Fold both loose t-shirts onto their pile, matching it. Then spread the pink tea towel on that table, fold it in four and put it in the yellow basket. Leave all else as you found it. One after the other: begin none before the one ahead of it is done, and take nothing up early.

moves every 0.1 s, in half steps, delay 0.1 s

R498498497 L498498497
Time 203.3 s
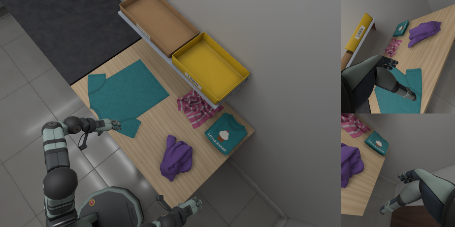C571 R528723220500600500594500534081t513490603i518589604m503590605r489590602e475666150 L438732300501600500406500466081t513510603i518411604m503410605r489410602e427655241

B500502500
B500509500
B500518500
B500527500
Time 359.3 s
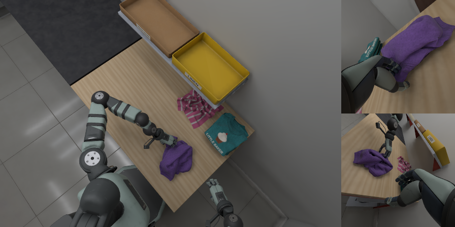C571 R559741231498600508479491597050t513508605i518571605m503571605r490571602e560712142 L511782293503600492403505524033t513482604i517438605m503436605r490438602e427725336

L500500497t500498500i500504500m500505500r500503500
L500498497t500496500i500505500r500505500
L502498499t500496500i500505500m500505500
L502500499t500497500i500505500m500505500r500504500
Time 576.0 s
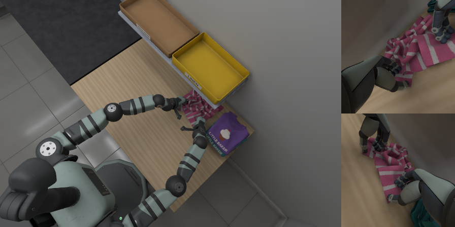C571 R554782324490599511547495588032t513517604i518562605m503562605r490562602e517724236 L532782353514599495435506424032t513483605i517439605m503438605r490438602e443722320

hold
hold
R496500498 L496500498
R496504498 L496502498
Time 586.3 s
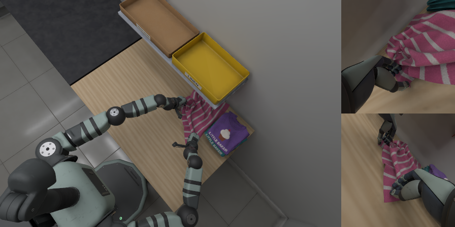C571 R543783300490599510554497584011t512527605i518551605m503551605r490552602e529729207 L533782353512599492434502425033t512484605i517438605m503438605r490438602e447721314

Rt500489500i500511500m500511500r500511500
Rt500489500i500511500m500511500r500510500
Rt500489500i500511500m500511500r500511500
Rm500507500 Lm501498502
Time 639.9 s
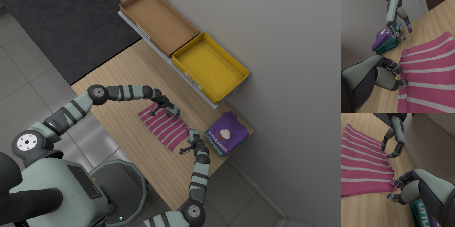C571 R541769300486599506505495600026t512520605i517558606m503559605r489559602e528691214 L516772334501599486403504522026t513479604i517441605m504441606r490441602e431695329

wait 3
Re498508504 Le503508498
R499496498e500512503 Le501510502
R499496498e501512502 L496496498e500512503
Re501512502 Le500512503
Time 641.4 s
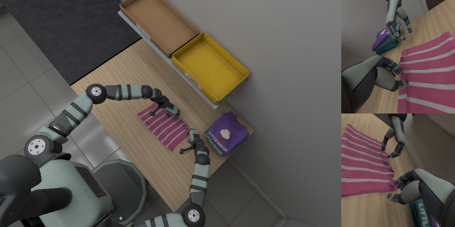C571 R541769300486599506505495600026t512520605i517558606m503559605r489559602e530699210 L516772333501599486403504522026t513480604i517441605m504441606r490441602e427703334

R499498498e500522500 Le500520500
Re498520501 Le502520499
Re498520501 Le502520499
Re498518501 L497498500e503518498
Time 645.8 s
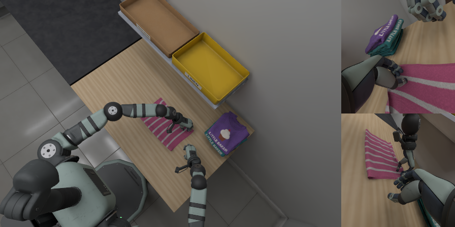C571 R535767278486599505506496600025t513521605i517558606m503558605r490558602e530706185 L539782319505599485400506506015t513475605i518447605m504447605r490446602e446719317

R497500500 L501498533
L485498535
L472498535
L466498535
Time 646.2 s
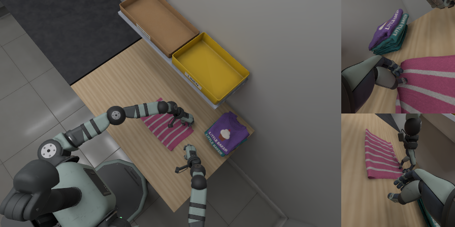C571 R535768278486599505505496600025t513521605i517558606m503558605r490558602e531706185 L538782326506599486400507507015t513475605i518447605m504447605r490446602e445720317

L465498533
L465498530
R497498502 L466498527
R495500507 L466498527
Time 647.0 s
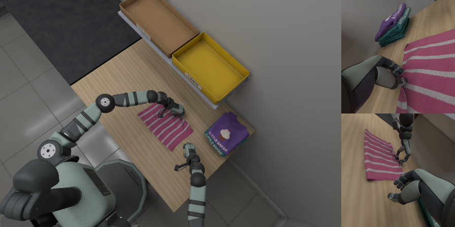C571 R534769282486599505506496600025t513521605i517558606m503558605r490558602e531706188 L523782341506599485400507506015t513475605i518447605m504447605r490446602e432718330

R487504526 L465500530
R485504530 L465498530
R486504531502500499500e502514532 L467498529
R486506531e501512533 L467500529
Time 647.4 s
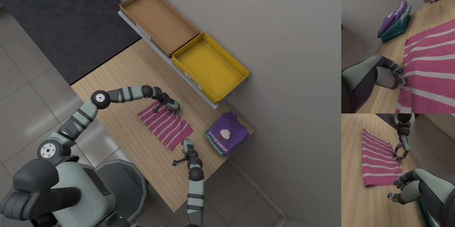C571 R532770288486599505505495600025t513521605i517558606m503558605r490558602e531707194 L517782346506599485400507506015t513475605i518447605m504447605r490446602e427718334

R487506528 L467498529
R486504527 L465498530
R486504527 L465498530
R487506526 L466498527
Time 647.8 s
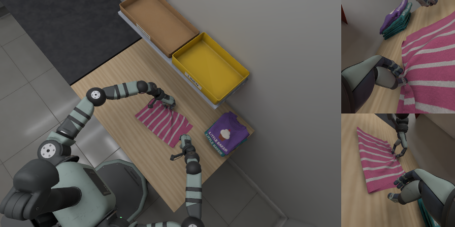C571 R529771295487599506505495600025t513521605i517558606m503558605r490558602e531708200 L509782354506599485400507506015t513475605i518447605m504447605r490446602e421717337

R489506524 L467498529
R487504523 L467498529
R487504523 L467498529
R489504522 L467500529
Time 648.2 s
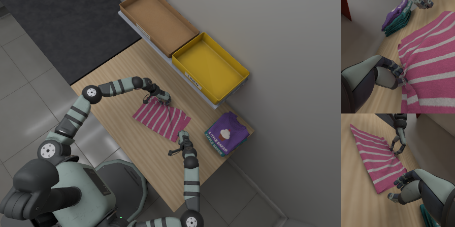C571 R527773300487599505506495600025t513521605i517558606m503558605r490558602e530708206 L503782360506599485400507506015t513475605i518447605m504447605r490446602e416716340

R489504522 L468500528
R489504519 L465498530
R491502515 L466498532
R493500513 L466498532
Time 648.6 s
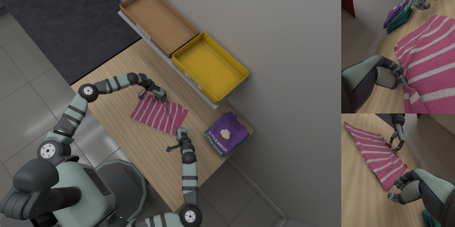C571 R525774305487599505505495600025t513521605i517558606m503558605r490558602e529709210 L496782368506599485400507506015t513475605i518447605m504447605r490446602e413716341

R495500509 L470496529
R495500507 L473490521
R495500504 L479484512
L481474502
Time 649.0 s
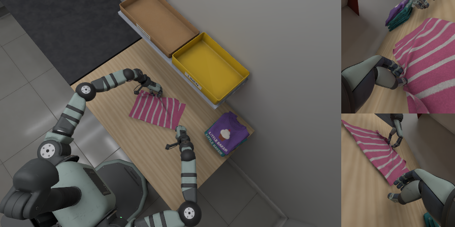C571 R524774307487599505505495600025t513521605i517558606m503558605r490558602e529709213 L491780372506599485400507506015t513475605i518447605m504447605r490446602e410715342

L482466497
R499498498 L485466494
L488474492
L493486495
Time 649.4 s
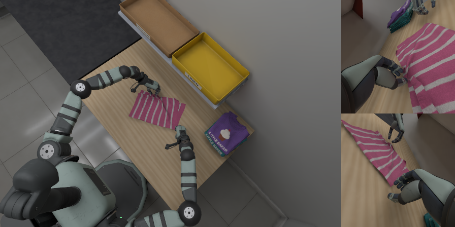C571 R524774307487599506505495600025t513521605i517558606m503558605r490558602e529709213 L488774371506599485400507506015t513475605i518447605m504447605r490446602e405711343

L498494497
hold
L499498496
hold
hold
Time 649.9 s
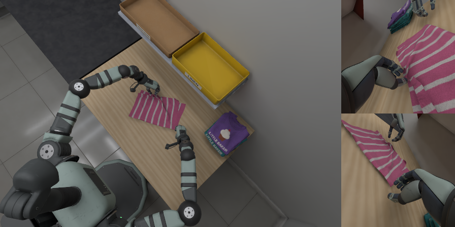C571 R524774307487599505505495600025t513521605i517558606m503558605r490558602e528709213 L488774371506599485400507506015t513475605i518447605m504447605r490446602e405711343

R499498496 L500498497
L501498494e510512497
L501498494e510510497
R500498497
hold
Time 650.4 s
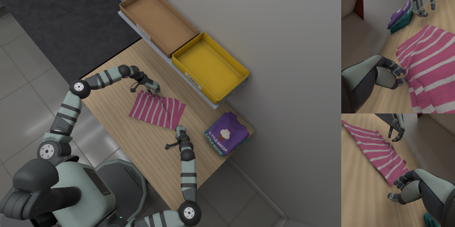C571 R524774307487599505505495600025t513521605i517558606m503558605r490558602e529709212 L488774371506599485400507506015t513475605i518447605m504447605r490446602e405711343

hold
L499498496
L499498493 B501502500
L501498489 B501504500
L501498489 B502505500
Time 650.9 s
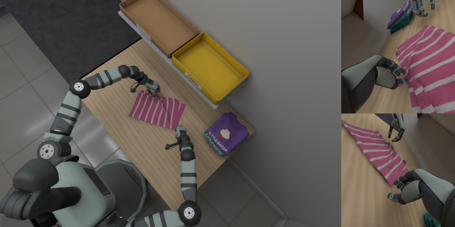C571 R524774307487599506505495600025t513521605i517558606m503558605r490558602e528709213 L488773371506599485400507506015t513475605i518447605m504447605r490446602e405711344

L502498486 B503506500
L505498481 B504508500
L508500478 B504510500
L506498475 B504512500
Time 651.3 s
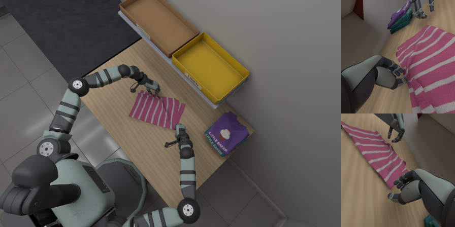C571 R523774310487599506506495600025t513521605i517558606m503558605r490558602e527709217 L489773371506599485400507506015t513475605i518447605m504447605r490446602e403711348

L504498473 B504512500
L506498472502500499500 B505513500
L509498470 B506514500
L511498468 B506515500
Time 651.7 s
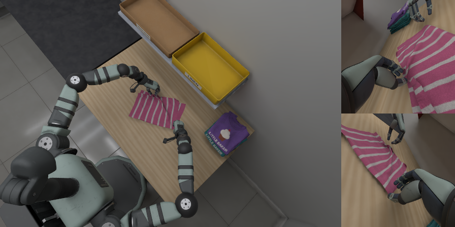C571 R521774315487599506505495600025t513521605i517558606m503558605r490558602e525709222 L488773371506599486400507506015t513475605i518447605m504447605r490446602e399711354

L511498468 B506515500
L509498467 B506515500
L508498468 B506515500
L509498467 B506514500
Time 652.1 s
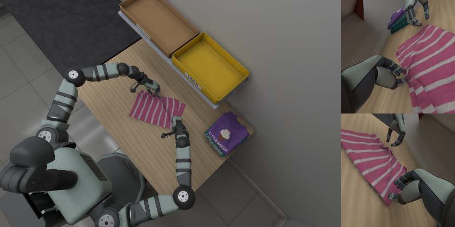C571 R519774322487599505505495600025t513521605i517558606m503558605r490558602e522709229 L488774371506599486400507506015t513475605i518447605m504447605r490446602e397711360

L511498468 B505514500
L509498470 B505514500
L506498472 B505513500
L506498475 B505511500
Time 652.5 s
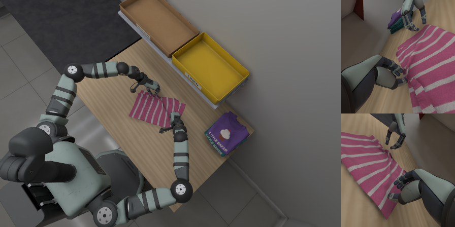C571 R516774329487599505506495600025t513521605i517558606m503558605r490558602e520709235 L488774371506599486400507506015t513475605i518447605m504447605r490446602e395711366

L507498477 B504510500
L507498479 B504509500
L505498483e507508499 B503508500
L503498485e509506498 B502506500
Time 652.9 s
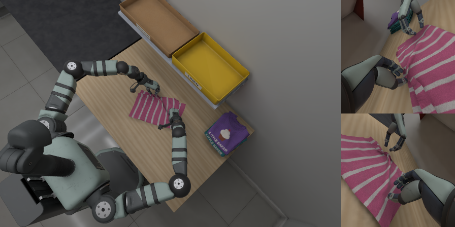C571 R515774333487599505506495600025t513521605i517558606m503558605r490558602e519709239 L488773371506599486400507506015t513475605i518447605m504447605r490446602e395711370

L501498489e509506498 B501504499
Re499508506 B501502500
L499498496
hold
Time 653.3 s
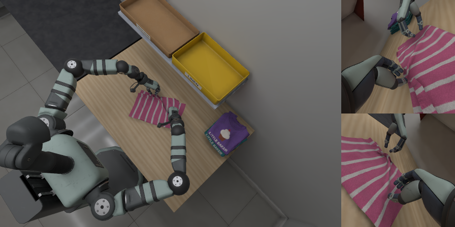C571 R514774334487599505505495600025t513521605i517558606m503558605r490558602e518709240 L488774371506599486400507506015t513475605i518447605m504447605r490446602e394712371

hold
hold
R502498512500502500500t500501500i500499500r500499500 L497498492500494500500
R504498528500506500500t500502500i500498500m500499500r500498500 L494498489500488500500
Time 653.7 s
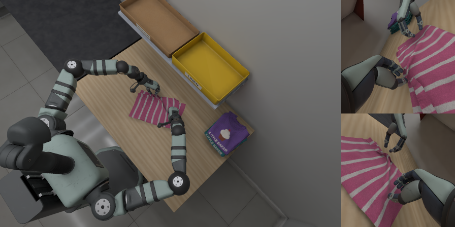C571 R515774335487599506506495600024t513521605i517558606m503558605r490558602e518709241 L488773370506599486400507505015t513475605i518447605m504447605r490446602e394712371

R505498542500508500500t500504499i500497499 L493500485500480500500
R510498551500510500500t501509498i500495499m501498500r500497500 L492502481501474502500
R511496555500512500500t500502500i500498500m500498500r500498500 L491502476500470503500
R509498554500514500500t500503499i500498500m500499500r500497500 L493502475500466503500
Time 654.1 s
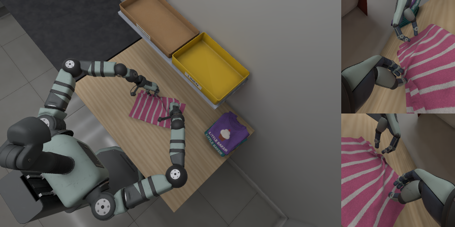C571 R516773344487599506512496599016t513527604i517554605m503556605r490556602e514709252 L487774367507599487401506489015t513475605i518447605m504447605r490446602e392712372

R507498548500514500500t499497501i500501501r500499500 L493506475501466502500
R505502539500512500500t500501500i500499500r500499500 L494510474501470502500
R505514529500508500500t501509497i500495498m500497499 L496516475498482501500
R503528520t500500501i500499500m500498500 L498522478
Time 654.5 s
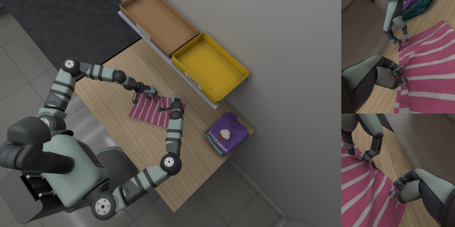C571 R518775355487599507522496598012t513528603i517552605m503555605r490554602e509711261 L486776362509599488406504466015t513475605i518447605m504447605r490446602e393712372

R500534513t500503500i500497500m500499500 L499524486500498500500
R501530507t499495502i500502501m500500501 L498518488
R500516500 L498508491
hold
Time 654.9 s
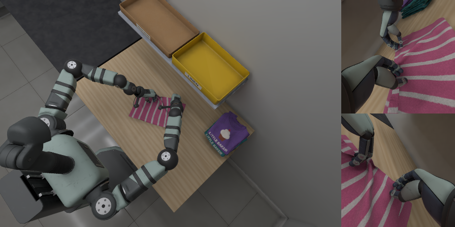C571 R519781358487599507522496597013t513527605i517552605m503554605r490554602e507715264 L486781360509599488406504465015t513475605i518447605m504447605r490446602e394714372

hold
hold
hold
R499500498 L502500499
R499502498 L500502497
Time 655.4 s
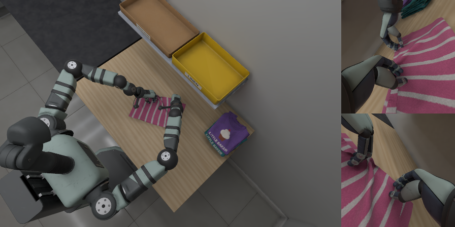C571 R519781358487599507522496597015t512526605i517553605m503554605r490554602e507715264 L486781360509599488406504465015t513475605i518447605m504447605r490446602e394714372

hold
R498502497 L499502496
R498502497 L500502497
R498504497
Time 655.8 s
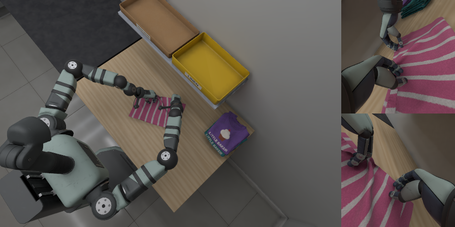C571 R519782358487599507522496597015t512526605i517553605m503554605r490554602e507715264 L486781359509599488406504465015t513475605i518447605m504447605r490446602e394714372

L499502498
R498502497
R498502497 L499502498
R499504498 L500502497
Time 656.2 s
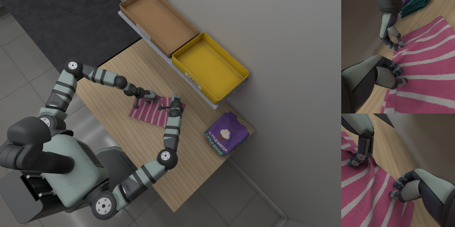C571 R518783358487599507522496597015t512526605i517553605m503554605r490554602e507716264 L486782359509599488406504465015t513475605i518447605m504447605r490446602e394715372

R499504498
L500500497
R498504497 L500502497
Rt500500499
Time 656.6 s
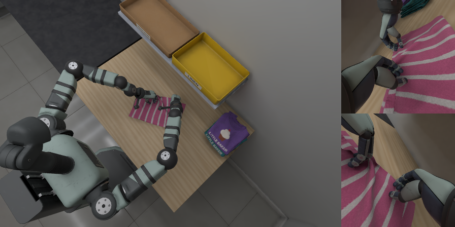C571 R518783358487599507522496597015t512526605i517553605m503553605r490554602e507716265 L486783359509599488406504465015t513475605i518447605m504447605r490446602e394715372

L499500498
L499500498
hold
Rt500499500
hold
L499502498
Rt500500501 L500504497
L500506497
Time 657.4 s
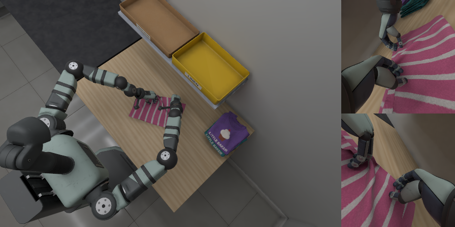C571 R518783358487599507522496597015t512525604i517553605m503553605r490553602e507716265 L486783359509599488406504465015t513475605i518447605m504447605r490446602e394715372

Lt500500499
L499508498
Rt501500500
Rm501501501 L498508497
Lt500499500m499499500
Lt500498500i500502499m499500500r500503500
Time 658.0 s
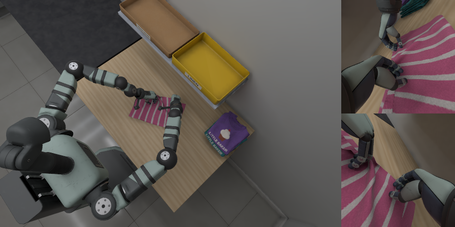C571 R518783358487599507522496597014t513526605i517553605m504553605r490553602e507716265 L486783359509599488406505465015t512475604i518447605m503447605r490447602e394715371

Lt501494499i500505499m500501500r500506500
Rt500499500 Lt501491498i500506499m501502500
Rm499501501
Lt500496499m500502500r500503500
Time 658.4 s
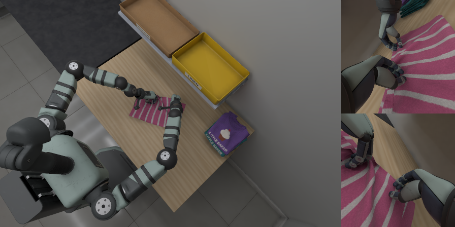C571 R519783358487599507522496597015t513525605i517553605m504553605r490553602e507716265 L486783359509599488406505465003t513467602i518453604m504449604r490452602e394715371

Rm499502501 Lt500501501
Lt500504501i500499500m500500501r500502500
R503504495t500499500i500501500m500503501r500501500 Lt500504501r500502500
R509504495t500498500m500504501 Li500499501r500502500
R515504496 Lt500502501i500499501
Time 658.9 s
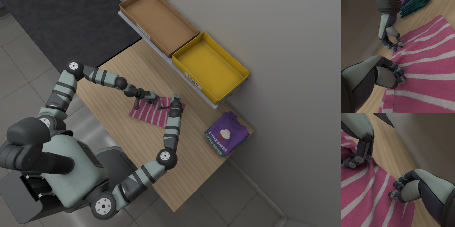C571 R519783358487599507522496597016t513525605i517554605m503553605r490554602e507716265 L486783359510599488406505465006t513470603i518452605m504450604r490454602e394715371

R518504496 Lt500502501
R518504496
R516504495
R516504495m500502500
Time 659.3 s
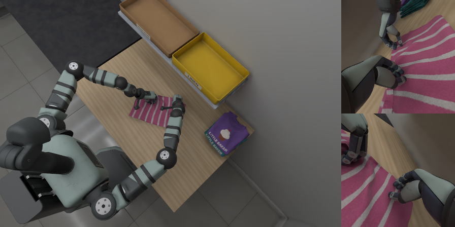C571 R522783358487599507522496597018t513524605i517554605m503555605r490554602e506717266 L486783359510599488406505465007t513470604i518452605m504451604r490454602e394715371

R518504494 Lr500501500
R516504495
R518504496t498500500
R518504496t497500500m499501501
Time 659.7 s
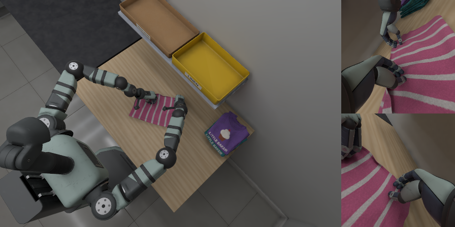C571 R525783358487599507522496598018t515524604i517554605m504555605r490554602e506717267 L486783359510599488406505465007t513470604i518452605m504450604r490454602e394715371

R518504494t496500500
R518504494t495500500m500500501
R519506495
R516504495t495499500m500500501
